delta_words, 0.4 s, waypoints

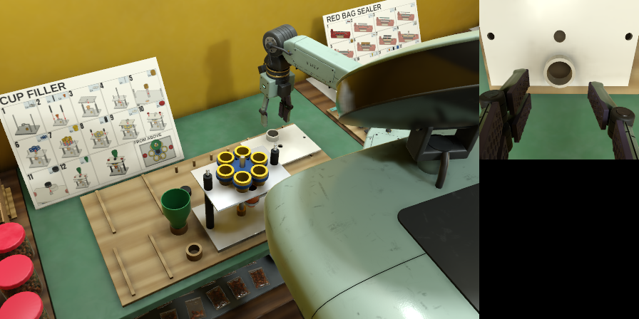R 114 763 1030, 1 100 0, -87 1 -49, 58. Base. Camera 864, 1 67 74, 100 -2 0

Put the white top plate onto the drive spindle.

R down 58 away 1 ccw 1
